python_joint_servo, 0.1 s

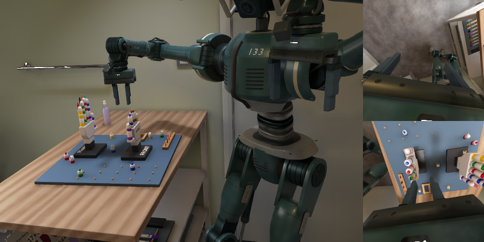R joints 107 83 -94 116 -83 100 -17, 365 -388 228, 1 0 -100, 77 -64 0, 32. L joints -3 120 23 105 124 -99 25, 352 386 373, 0 0 -100, 0 -100 0, 110. Torso joints 438. Base. Camera 891 771 552, -53 -78 -32, -81 58 -7
right.servo_j([1.860, 1.444, -1.637, 2.016, -1.443, 1.747, -0.290])
right.gripper.move(0.032)
left.servo_j([-0.053, 2.098, 0.401, 1.828, 2.172, -1.722, 0.428])
left.gripper.move(0.110)
torso.move(0.438)
base.move(0.000, 0.000, 0.000)

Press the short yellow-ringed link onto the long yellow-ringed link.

right.servo_j([1.816, 1.541, -1.639, 1.940, -1.499, 1.727, -0.547])
